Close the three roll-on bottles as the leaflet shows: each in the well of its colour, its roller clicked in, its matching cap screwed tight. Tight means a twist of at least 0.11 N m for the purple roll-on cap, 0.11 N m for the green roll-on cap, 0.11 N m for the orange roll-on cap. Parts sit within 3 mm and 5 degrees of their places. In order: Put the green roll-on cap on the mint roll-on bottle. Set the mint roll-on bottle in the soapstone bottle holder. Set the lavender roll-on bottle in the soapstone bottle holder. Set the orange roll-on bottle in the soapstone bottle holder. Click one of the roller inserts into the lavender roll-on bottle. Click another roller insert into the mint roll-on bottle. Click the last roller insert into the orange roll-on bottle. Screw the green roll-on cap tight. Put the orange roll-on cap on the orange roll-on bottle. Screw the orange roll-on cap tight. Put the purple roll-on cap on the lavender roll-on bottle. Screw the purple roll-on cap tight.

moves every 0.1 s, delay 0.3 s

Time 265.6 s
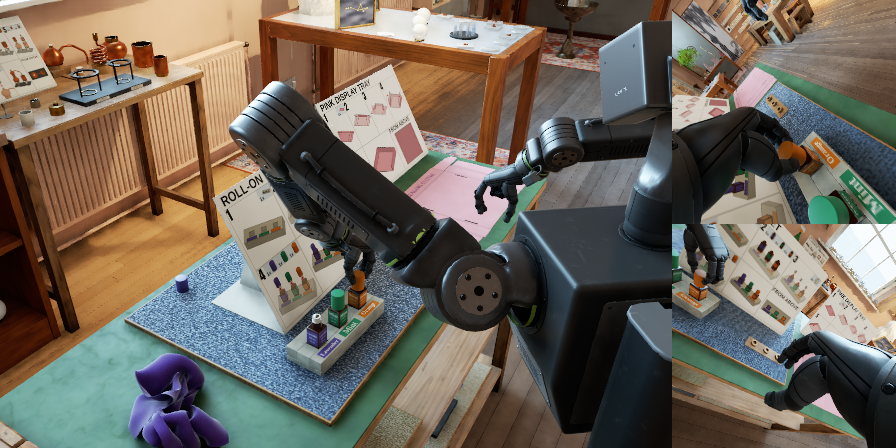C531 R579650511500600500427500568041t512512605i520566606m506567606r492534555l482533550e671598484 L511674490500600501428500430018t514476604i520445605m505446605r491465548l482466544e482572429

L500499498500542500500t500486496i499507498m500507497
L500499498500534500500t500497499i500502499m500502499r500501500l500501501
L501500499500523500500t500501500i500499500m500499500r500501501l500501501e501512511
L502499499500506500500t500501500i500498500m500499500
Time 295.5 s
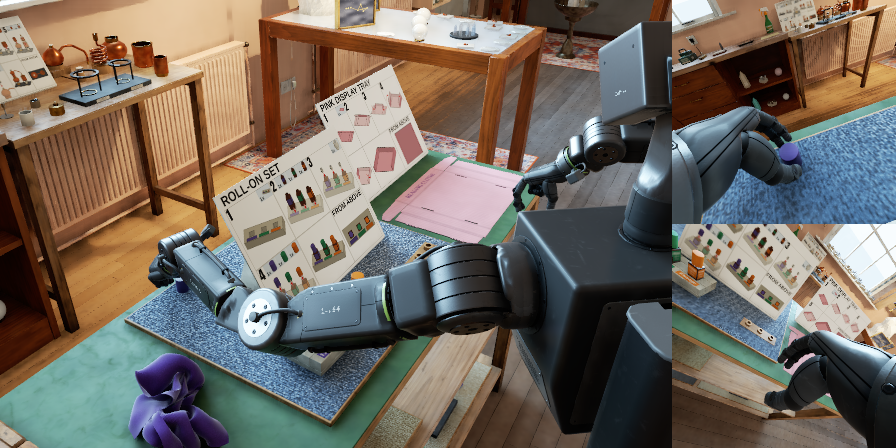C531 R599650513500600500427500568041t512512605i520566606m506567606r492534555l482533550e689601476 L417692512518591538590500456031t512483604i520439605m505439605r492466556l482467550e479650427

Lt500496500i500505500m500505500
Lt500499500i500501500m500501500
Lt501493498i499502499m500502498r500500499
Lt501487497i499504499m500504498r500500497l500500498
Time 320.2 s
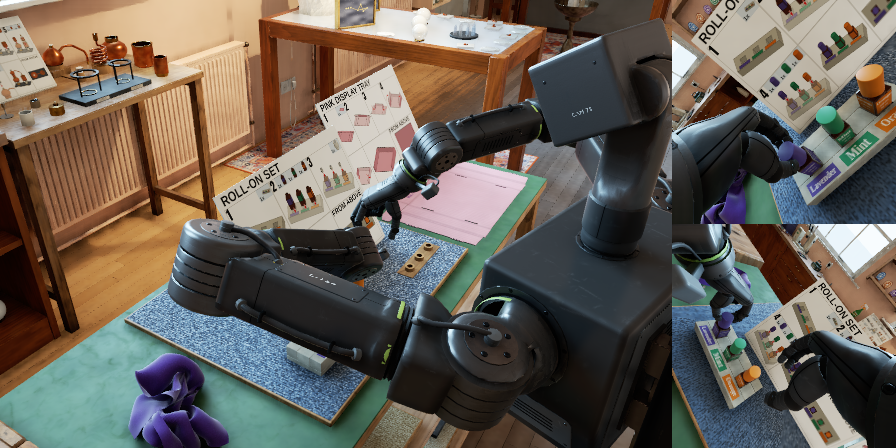C531 R520650492500600500401500514041t512512605i520566606m506567606r492534555l482533550e615600512 L492674462500600500575500434018t513477604i520445605m505446605r492466553l482467548e467599392

L500500498500546499500e494496473
L501499499500547499500i499512496r500500498l500500498e494503477
L501500499501547499500e495507482
L501500499501547499500e497508491
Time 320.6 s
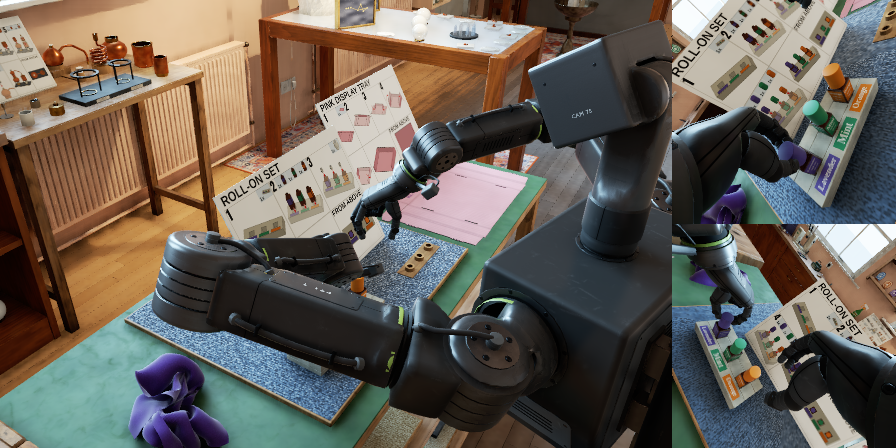C531 R520650491500600500401500514041t512512605i520566606m506567606r492534555l482533550e615600512 L492674462500600499540499408018t513476604i519445605m505446605r492466551l482467546e464597383

L500500499501546499500t501480493r500499498l500499499
L500499500501546499500
L500500500501547499500
L501500500501548499500
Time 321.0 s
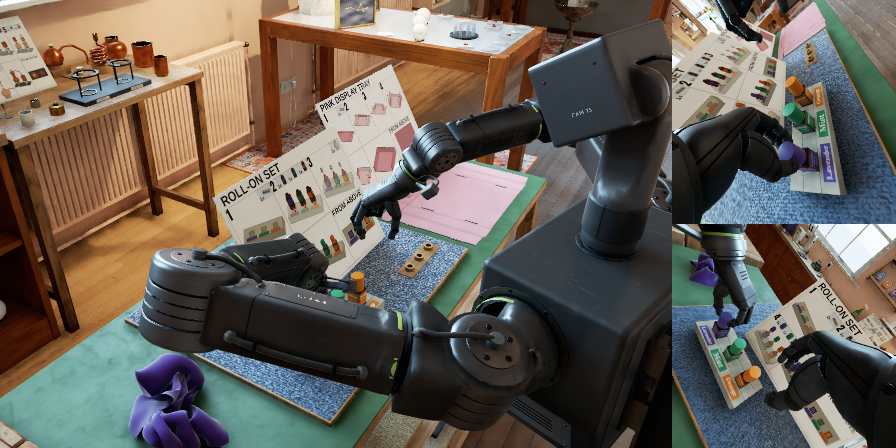C531 R520650491500600500401500514041t512512605i520566606m506567606r492534555l482533550e615600512 L492674462500600499484499401018t513476604i520445605m505446605r492466549l482467544e463598376

L501500499501548499500
L501499499500547499500e505522526
L502499499500547499500t500480493r499499499l500499499e507512533
L502500499500547500500
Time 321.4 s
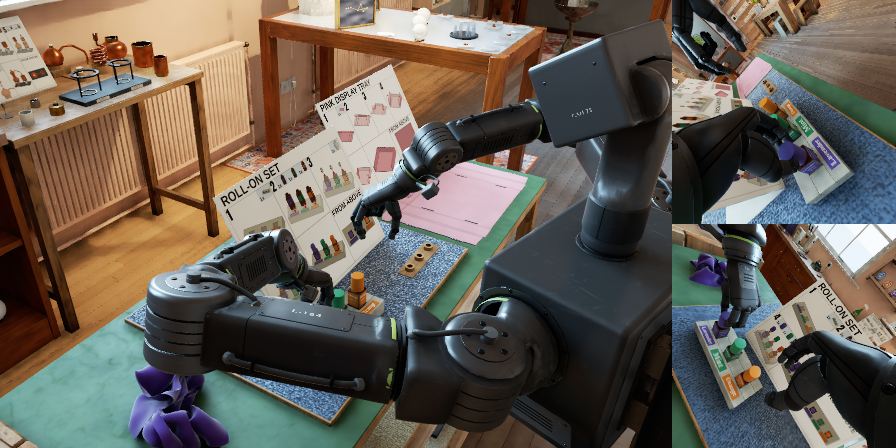C531 R520650491500600500401500514041t512512605i520566606m506567606r492534555l482533550e615600512 L492674462499600500434499425018t513476604i520445605m505447605r492465548l482466543e462607377

L502500499500543500500t500489497i499507498m500505498e511503537
L501499499500534500500t501499500i500501500m500501500r501501501l500501501
L501499499500520500500t501501500i500499500m500499500r501501501l500501501e507498521
L500499499500504500500t500501500i500498500m500498500
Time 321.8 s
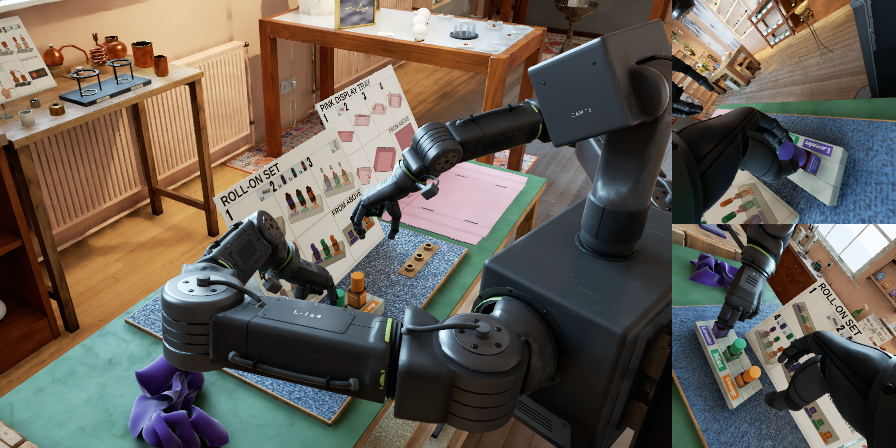C531 R520650491500600500401500514041t512512605i520566606m506567606r492534555l482533550e615600512 L492674462500600500404500473018t513476604i520445605m505447605r491465547l482465543e464613387

L500500499500485501500t500501500i500498500m500498500
L500500498499464501500t500502500i500497500m500497500e491493474
L500500498500448501500t500508500i500492500m500492500r500500502l501501502
L500499498500440500500i500493500m500492500r500501503l501501503e490480462
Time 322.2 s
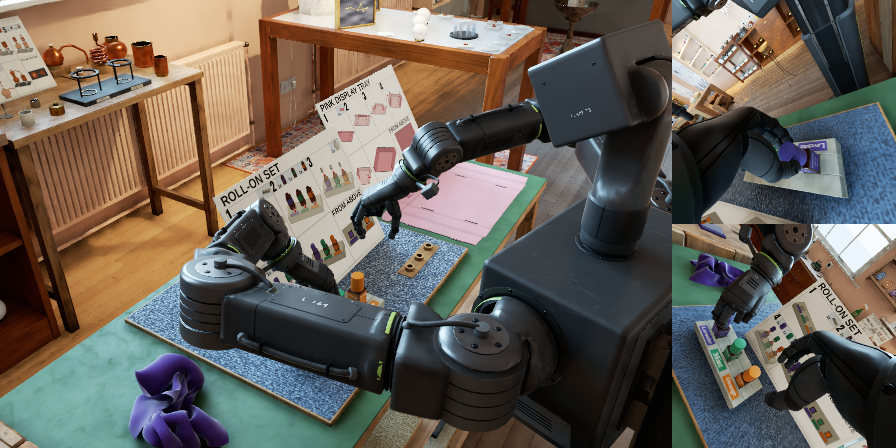C531 R520650492500600500401500514041t512512605i520566606m506567606r492534555l482533550e615600512 L492674462501600500400501503022t514479604i520444605m505445605r492465548l481466543e466613394

L501498499501439499500t499505500
L501498499501443499500r499501505l500499503
L502498500502447500500l500500503e508449496
L502498500502454500500r500499503
